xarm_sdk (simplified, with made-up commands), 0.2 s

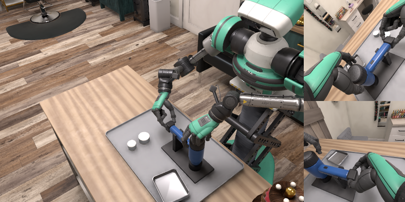R 542 -63 135, -1 69 -72, 100 1 -1, 19, tips 14 23 124, 15 68 125, 6 45 63, -10 43 56, -22 42 51. L 542 109 178, 0 0 -100, -93 37 0, 70, tips 15 -4 124, 24 -89 125, 6 -89 125, -10 -40 66, -21 -39 60. Base. Camera 1016 555 957, -40 -63 -66, -81 58 -6
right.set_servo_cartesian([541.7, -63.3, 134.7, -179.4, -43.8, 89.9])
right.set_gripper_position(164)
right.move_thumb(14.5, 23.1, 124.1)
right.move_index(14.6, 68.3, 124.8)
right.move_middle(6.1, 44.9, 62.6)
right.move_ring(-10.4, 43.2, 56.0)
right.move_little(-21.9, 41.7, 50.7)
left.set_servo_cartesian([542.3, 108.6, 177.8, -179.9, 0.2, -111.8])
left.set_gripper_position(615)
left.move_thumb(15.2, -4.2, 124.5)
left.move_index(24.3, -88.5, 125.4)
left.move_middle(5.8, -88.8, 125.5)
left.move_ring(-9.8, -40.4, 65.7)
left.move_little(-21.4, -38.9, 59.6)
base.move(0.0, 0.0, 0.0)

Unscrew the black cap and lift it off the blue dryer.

right.set_servo_cartesian([541.9, -63.9, 134.4, -179.3, -43.8, 89.9])
right.set_gripper_position(33)
right.move_thumb(15.6, 41.9, 119.2)
right.move_index(17.2, 51.3, 119.9)
right.move_middle(6.1, 44.7, 63.2)
right.move_ring(-10.7, 43.4, 55.9)
right.move_little(-21.4, 41.3, 51.3)
left.set_servo_cartesian([543.4, 109.8, 177.4, -179.9, 0.2, -134.8])
left.set_gripper_position(617)
left.move_thumb(15.7, -4.2, 124.5)
left.move_index(24.2, -88.7, 125.4)
left.move_middle(5.8, -89.0, 125.5)
left.move_ring(-9.8, -40.5, 65.7)
left.move_little(-20.9, -39.0, 58.9)
base.move(-0.2, -0.1, 0.0)
